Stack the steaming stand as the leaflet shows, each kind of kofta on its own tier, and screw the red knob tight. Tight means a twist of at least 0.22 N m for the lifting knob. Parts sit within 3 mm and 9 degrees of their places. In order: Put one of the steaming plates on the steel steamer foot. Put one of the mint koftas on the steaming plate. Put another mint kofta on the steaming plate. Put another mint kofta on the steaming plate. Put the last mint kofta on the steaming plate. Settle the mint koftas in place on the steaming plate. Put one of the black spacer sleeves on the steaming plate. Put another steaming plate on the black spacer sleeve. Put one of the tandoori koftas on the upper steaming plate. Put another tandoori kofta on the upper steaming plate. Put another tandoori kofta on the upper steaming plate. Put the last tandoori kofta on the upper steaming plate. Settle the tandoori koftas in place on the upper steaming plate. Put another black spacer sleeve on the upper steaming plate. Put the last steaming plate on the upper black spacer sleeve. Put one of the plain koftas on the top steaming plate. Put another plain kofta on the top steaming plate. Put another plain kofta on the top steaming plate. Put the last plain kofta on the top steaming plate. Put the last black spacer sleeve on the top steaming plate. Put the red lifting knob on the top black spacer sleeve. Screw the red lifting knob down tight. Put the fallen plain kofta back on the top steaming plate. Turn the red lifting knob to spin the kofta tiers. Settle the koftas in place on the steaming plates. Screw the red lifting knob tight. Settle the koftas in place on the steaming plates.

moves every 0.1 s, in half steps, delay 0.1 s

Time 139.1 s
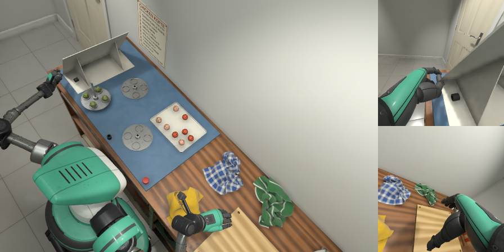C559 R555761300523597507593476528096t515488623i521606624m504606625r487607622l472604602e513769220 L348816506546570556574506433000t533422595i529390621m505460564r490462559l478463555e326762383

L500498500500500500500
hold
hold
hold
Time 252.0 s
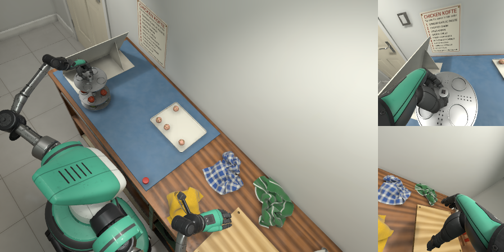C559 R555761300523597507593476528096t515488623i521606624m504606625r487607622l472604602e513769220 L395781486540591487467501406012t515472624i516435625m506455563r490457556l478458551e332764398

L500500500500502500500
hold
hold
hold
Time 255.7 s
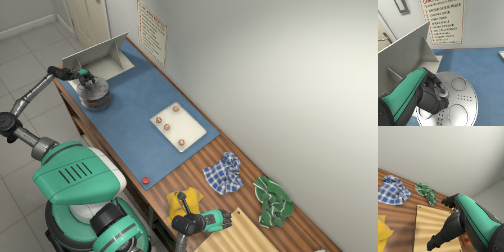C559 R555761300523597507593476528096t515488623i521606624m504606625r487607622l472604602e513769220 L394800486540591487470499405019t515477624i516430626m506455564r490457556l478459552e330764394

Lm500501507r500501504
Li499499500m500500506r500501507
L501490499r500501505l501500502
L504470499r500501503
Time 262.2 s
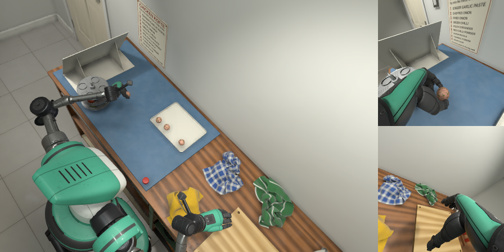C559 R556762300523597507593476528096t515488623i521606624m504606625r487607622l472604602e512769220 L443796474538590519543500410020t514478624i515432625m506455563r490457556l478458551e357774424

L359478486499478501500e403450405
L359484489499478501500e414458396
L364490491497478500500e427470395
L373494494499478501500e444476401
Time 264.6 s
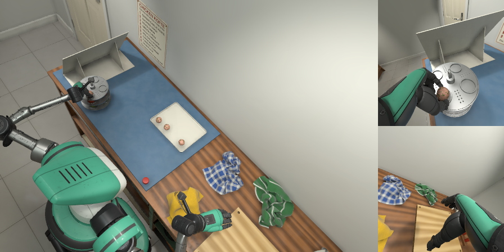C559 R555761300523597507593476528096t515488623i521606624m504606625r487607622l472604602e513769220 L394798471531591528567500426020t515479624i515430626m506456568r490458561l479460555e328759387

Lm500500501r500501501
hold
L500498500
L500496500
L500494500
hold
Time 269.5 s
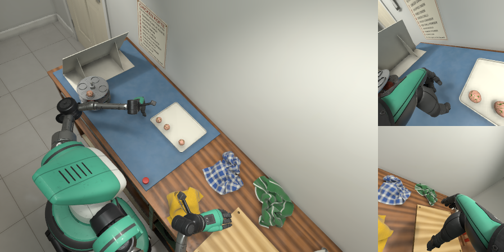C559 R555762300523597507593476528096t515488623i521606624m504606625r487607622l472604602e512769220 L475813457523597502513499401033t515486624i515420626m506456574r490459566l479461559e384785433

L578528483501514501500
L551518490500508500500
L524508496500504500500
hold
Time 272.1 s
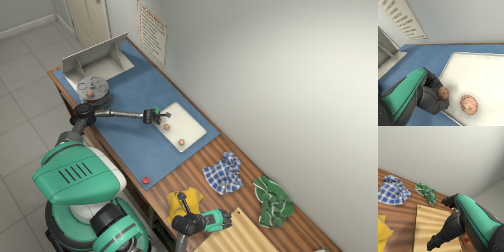C559 R555761300523597507593476528096t515488623i521606624m504606625r487607622l472604602e512769220 L494830455521598500503500400019t515478624i515431626m507456571r490459563l479461557e399793432

Lm500500497l501499498
L497488503m500500497r500500497l501499498
L493468504m500500497l500500498
L473444515501504499500t500488498m500500497r500499497l500500498e472472508
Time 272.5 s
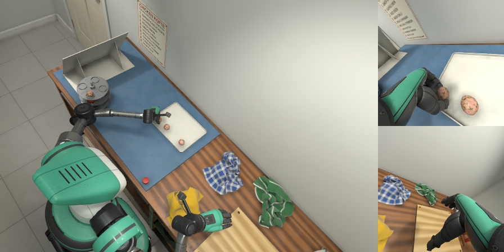C559 R555762300523597507593476528096t515488623i521606624m504606625r487607622l472604602e512769220 L493828455521598500503500400019t515477624i515431626m507456567r490459560l479460554e399793432

L446430530500512500500e439462509
L415432551500516500500m500500497r500499498l500499498e407460504
L395442561500520500500e388462493
L385452568500522500500t501487497m500499498r499499498e380460482
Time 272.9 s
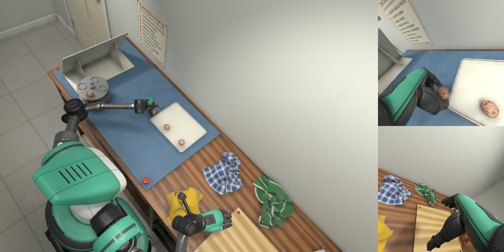C559 R556762300523597507593476528096t515488623i521606624m504606625r487607622l472604602e512769220 L482816463522598499495500400019t514478625i515432626m507456564r490459557l479459552e388786433

L383458571500522500500
L383458571500522500500
L384456570500520500500
L385450568500518500500
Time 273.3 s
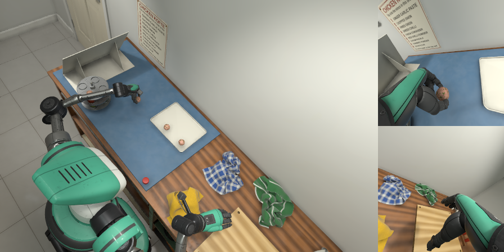C559 R555761300523597507593476528096t515488623i521606624m504606625r487607622l472604602e512769220 L458807477521598496480500402019t514478624i514432626m507455563r490458556l478459551e365778428

L387448567500516500500
L384450567500516500500
L381454564500516500500
L377460560500516500500
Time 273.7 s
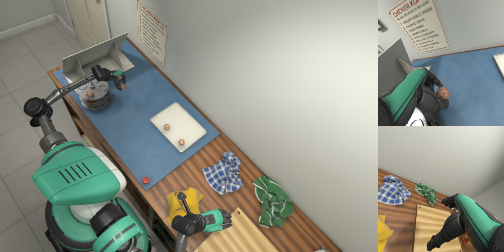C559 R555761300523597507593476528096t515488623i521606624m504606625r487607622l472604602e512769220 L435797490520598493469500405019t514478624i514432626m507455563r490458556l478459551e352771421

L374464551501516499500
L373474541503516500500e471488475
L376484527501516501500
L396494513500514500500
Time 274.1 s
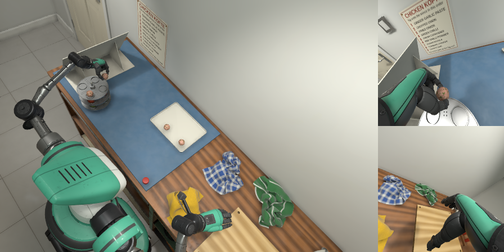C559 R555761300523597507593476528096t515488623i521606624m504606625r487607622l472604602e512769220 L410791500520598491458501409019t514478624i514432626m507455563r490458556l478459551e345767415

L425502503499510501500
L458502499
L483502497501502501500
L496500498
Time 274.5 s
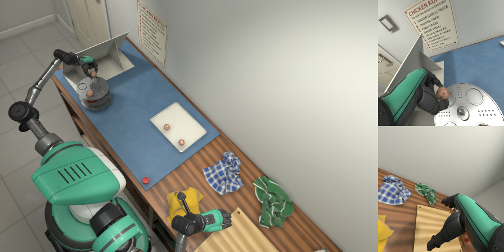C559 R555761300523597507593476528096t515488623i521606624m504606625r487607622l472604602e512769220 L396791500519598490453500412019t514478624i514432626m507455563r490458556l478459551e341766411

L501498499500500500500
hold
hold
hold
L503516500t500490498i502511497r500499500
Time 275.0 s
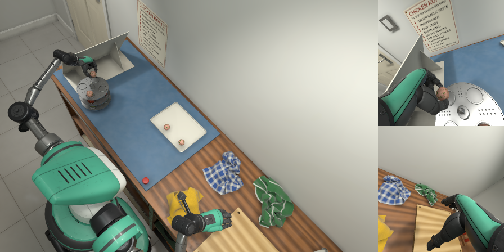C559 R555761300523597507593476528096t515488623i521606624m504606625r487607622l472604602e512769220 L396791500519598490453500412019t514478624i514432626m507455563r490458556l478459551e341766410

L504532499t500492499i502509498
L501538499t500493499i501507499m500500501r500500501
L500532500t501494499i501506499m500500502l500500501
L500520500t501494499m500501503r500501502l500501502
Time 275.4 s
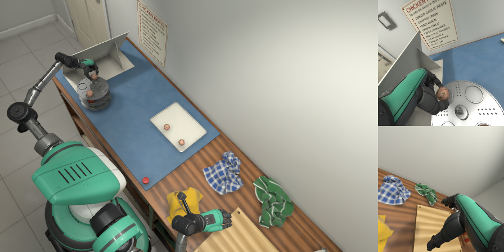C559 R555761300523597507593476528096t515488623i521606624m504606625r487607622l472604602e512769220 L396796500519598490453500412020t514478624i515431626m507455563r490458557l478459551e340766409

L501510499t501495499i501505499m500501503r500501503
L500502500m500501503l501501502
Lm500500503r500500502l501500502
Lt501496499r500500502
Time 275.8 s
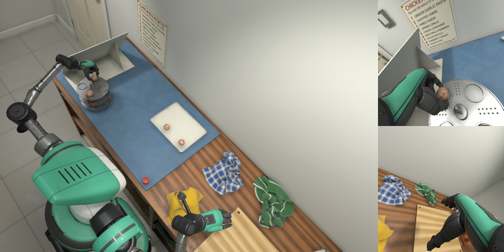C559 R555761300523597507593476528096t515488623i521606624m504606625r487607622l472604602e512769220 L396799500519598490453500412020t514479624i515431626m507456567r490459559l478460554e339766409

hold
Li500504499m500500501l500500501
hold
Lm500500501r500500501
hold
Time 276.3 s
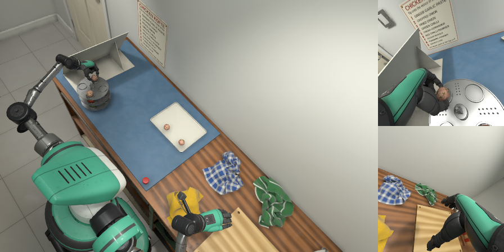C559 R555761300523597507593476528096t515488623i521606624m504606625r487607622l472604602e512769220 L396798500519598490453500412020t515479624i515431626m507456569r490459561l478460555e340766409

L500500500
Lt500498500i500502500
Lt500501500i500501500
Li500499500
Lt500502500i500498500
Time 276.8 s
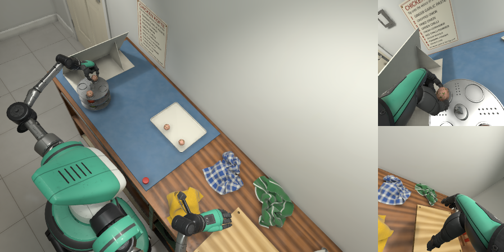C559 R555761300523597507593476528096t515488623i521606624m504606625r487607622l472604602e512769220 L396799500519598490453500412021t514480624i515430626m507456569r490459562l478460556e340766409

Lt500502500i500497500
Lt500503500i500497500
Lt500504500i500494500m500500502r500501502l500500501
Lt501501500m500500503r500500502l500501503
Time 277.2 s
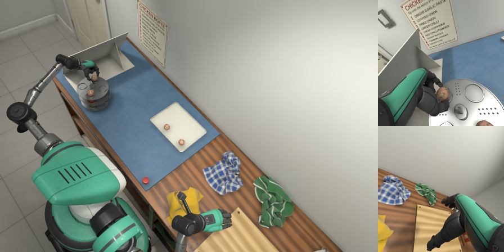C559 R555761300523597507593476528096t515488623i521606624m504606625r487607622l472604602e512769220 L396799500519598490453500412026t514482624i515427626m507456569r490459562l478460556e340766409

Lm500500504r500500502
Lr500500502l501501502
Ll501500501
hold
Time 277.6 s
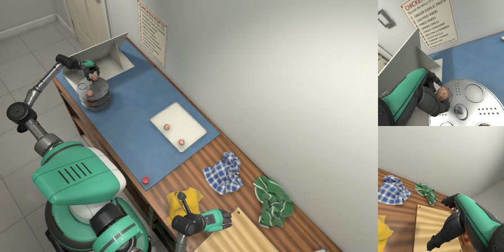C559 R555761300523597507593476528096t515488623i521606624m504606625r487607622l472604602e512769220 L396799500519598490453500412028t515483624i515423626m507456573r490459565l479461559e340766409

Lm499500501r500501501l500500501
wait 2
L500478500
L504460502500502500500
L515454505500504500500
L531468506499506499500
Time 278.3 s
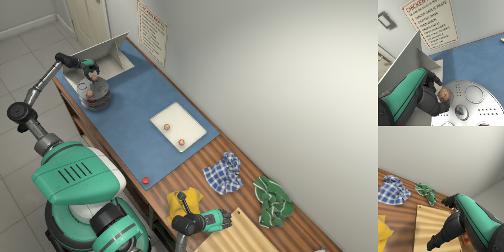C559 R555761300523597507593476528096t515488623i521606624m504606625r487607622l472604602e512769220 L396795500519598490452500412028t515483624i515423626m506456574r490460566l479461560e340766410

L559490498
L584512483499500496500t500503500i500498499
L607522461499494496500t500504500i500497499
L616522444497488494500
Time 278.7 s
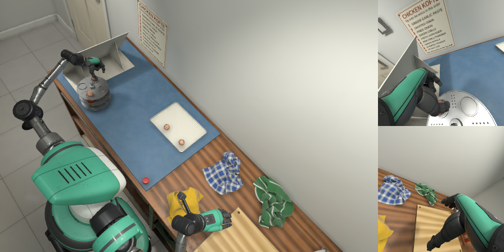C559 R555761301523597507593476528096t515488623i521606624m504606625r487607622l472604602e512769220 L407792500520597489450500413029t515483624i515422626m506456574r490460566l479461560e344767414

L620518432496484496500
L619514428497482494500
L619514425497482494500
L618516423496482493500
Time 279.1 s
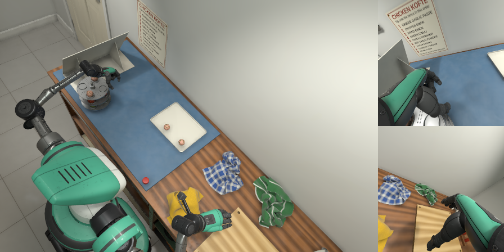C559 R555761300523597507593476528096t515488623i521606624m504606625r487607622l472604602e512769220 L431796488524596489459500409034t515486624i515420625m506456574r490460566l479461560e346768416

L618520423496482493500
L615524423497482491500
L613528425497482491500
L613534427497482491500
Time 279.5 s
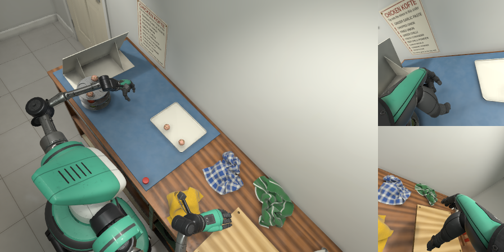C559 R555761300523597507593476528096t515488623i521606624m504606625r487607622l472604602e512769220 L455800472530595491471500404034t515487624i515420625m506456574r490460566l479461560e355773423

L612542429497484491500e584540539
L612548429497486491500
L612548432497486491500
L613550433497486491500
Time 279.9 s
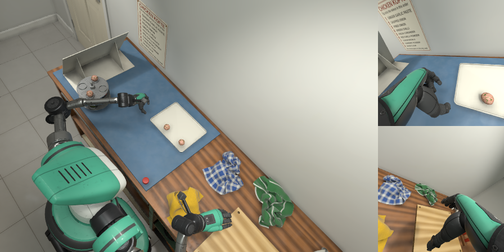C559 R555762301523597507593476528096t515488623i521606624m504606625r487607622l472604602e512769220 L478808458536593493482500402034t515487624i515420625m506456574r490460566l479461560e372781431

L605548439499486493500
L596542444500488494500e603534501
L572530459500490497500e581520497
L547518471501494499500
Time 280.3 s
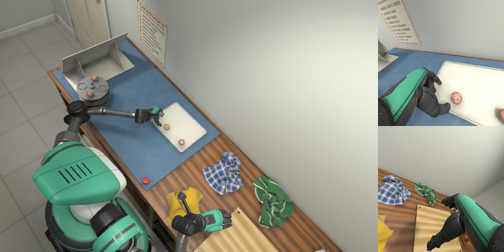C559 R556761300523597507593476528096t515488623i521606624m504606625r487607622l472604602e512769220 L499818445541591496491499400034t515487624i515420625m506456574r490460566l479461560e394790433

L523510486501496499500
hold
hold
hold
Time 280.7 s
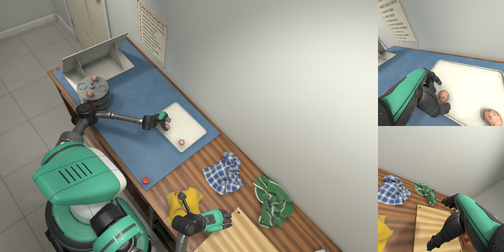C559 R556761300523597507593476528096t515488623i521606624m504606625r487607622l472604602e512769220 L506820441542591498495500400034t515487624i515420625m506456574r490460566l479461560e401792432

hold
L498504507
L498512516497500500500
L497528514
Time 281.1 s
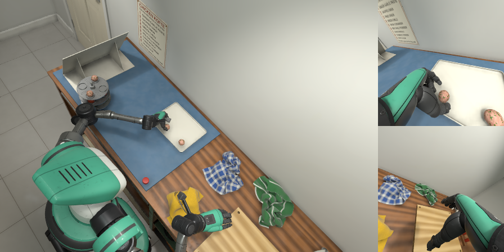C559 R556761300523597507593476528096t515488623i521606624m504606625r487607622l472604602e512769220 L506821442542591498494500400034t515487624i515420625m506456574r490460566l479461560e401792432

L498540507t500496500i500503500
L500540500t500494500i500505500
L500530500
L500518500t500496500i500505500
